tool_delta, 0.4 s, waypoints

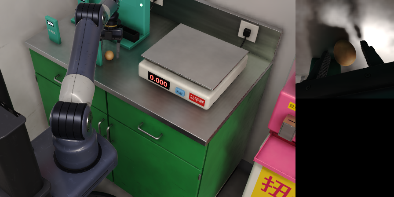R -156 1028 1323, -4 91 -40, 100 1 -7, 64. Camera 1049, 1 70 71, 100 -2 0

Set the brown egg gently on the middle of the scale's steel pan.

R500500502500500500494
